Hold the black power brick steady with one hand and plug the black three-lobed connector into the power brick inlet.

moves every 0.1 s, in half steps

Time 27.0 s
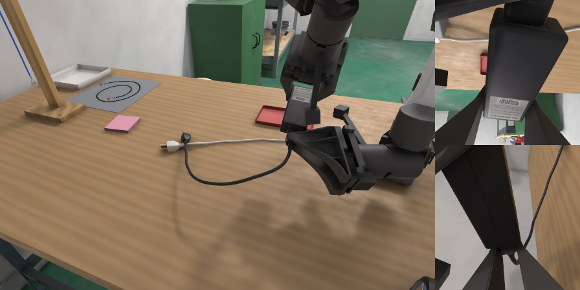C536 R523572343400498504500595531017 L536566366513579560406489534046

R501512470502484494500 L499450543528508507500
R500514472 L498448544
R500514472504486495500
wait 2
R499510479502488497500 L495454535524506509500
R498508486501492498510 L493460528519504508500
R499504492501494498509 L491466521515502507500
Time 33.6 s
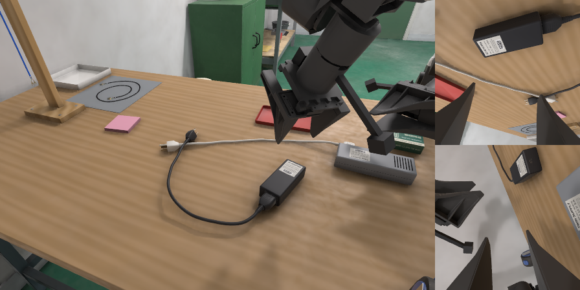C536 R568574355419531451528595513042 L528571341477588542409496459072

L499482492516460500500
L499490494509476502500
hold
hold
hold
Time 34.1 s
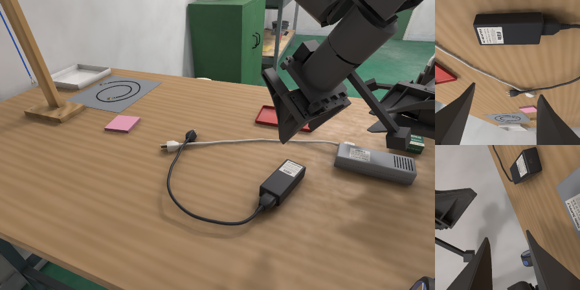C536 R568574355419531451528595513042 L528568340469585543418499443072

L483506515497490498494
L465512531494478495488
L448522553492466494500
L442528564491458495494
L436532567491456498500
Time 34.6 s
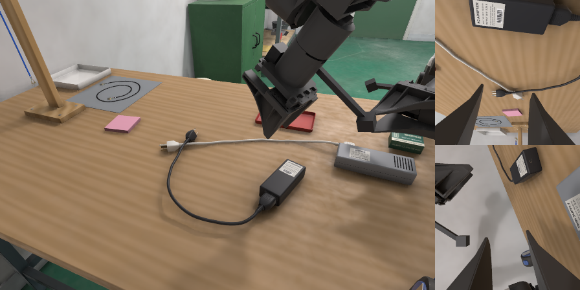C536 R568574355419531451528595513042 L519572349464588532432499427054

L435534566493456499494
L436536567495454503500
L439538567496454505494
L442544566499456507500
L440548565503458510495
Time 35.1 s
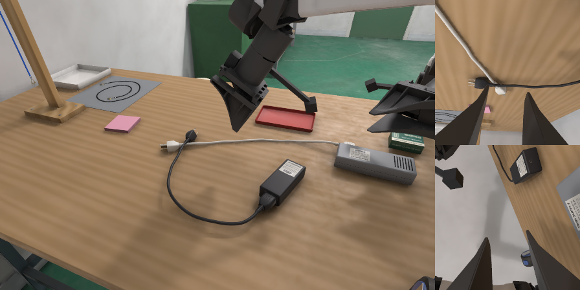C536 R568574355419531451528595513042 L504579365453587515462495408042

L441552561504460514500
L441552558506462515500
L452546551507466513500
L465536541507474511500
L481522523504484508500
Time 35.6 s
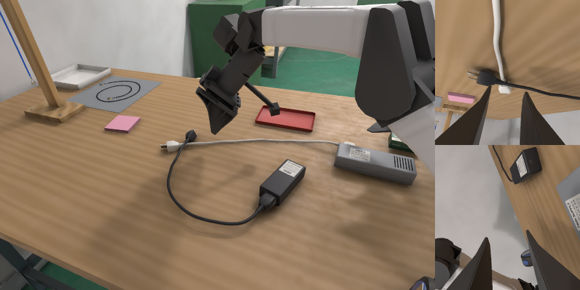C536 R568574355419531451528595513042 L490590380439580502496499400037

L495512509500494503500
L502506501
hold
L500506503
L498516503500498500500
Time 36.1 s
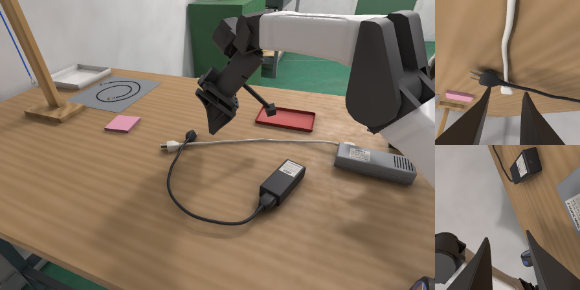C536 R568574355419531451528595513042 L489591381438579501499500400037

L492526507499496502500
L490536510499494502500
L483542509499490502500
L485542509499490502500
L488540503499490502497
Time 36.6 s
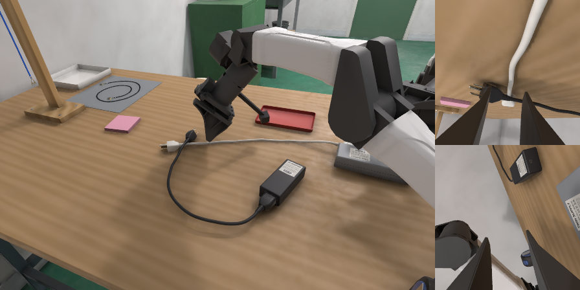C536 R568574355419531451528595513042 L485599383437578497505500400037

L493532499500492500500
L493520499500496500496
L496512499
L498510496497498500496
L498510493
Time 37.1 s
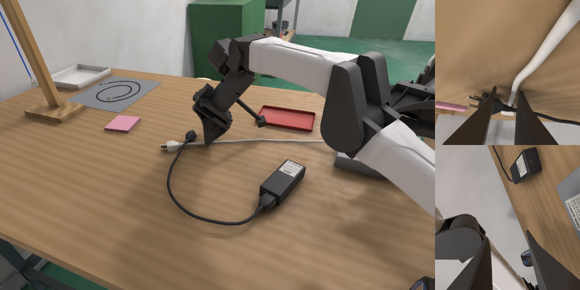C536 R568574355419531451528595513042 L485602384437577495508501400026

L496510492498498499496
hold
L501510496498500499496
hold
L499512494497498498496
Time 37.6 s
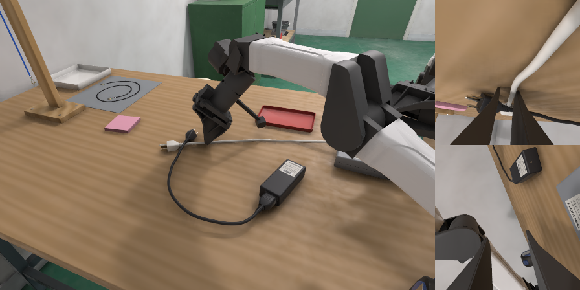C536 R568574355419531451528595513042 L484602383436577495508501400018

hold
L501510496497500498496
hold
L498508493498498499497
hold
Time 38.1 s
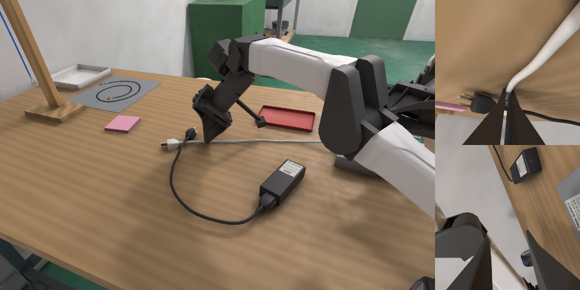C536 R568574355419531451528595513042 L484602383437577495509501400005

L501510496498500499497
hold
hold
L500510503497510498500
L503508512498522499500
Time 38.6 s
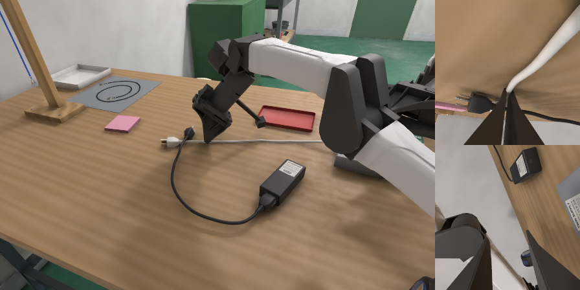C536 R568574355419531451528595513042 L484602384437577496506500400004

L501506521500532500506
L503506528503536500500
L503504535503540500500
L503502541506540499500
L504502544507538498500
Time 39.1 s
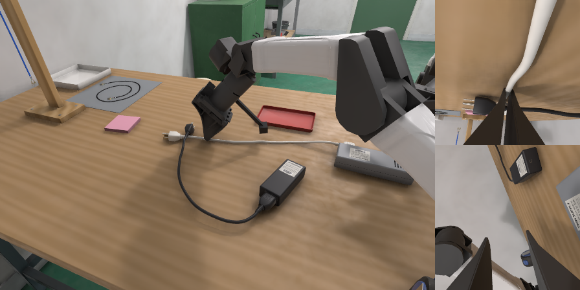C536 R568574355419531451528595513042 L485602388437577512477496403005

L503502541508532499500
L504500539510522500500
hold
hold
hold
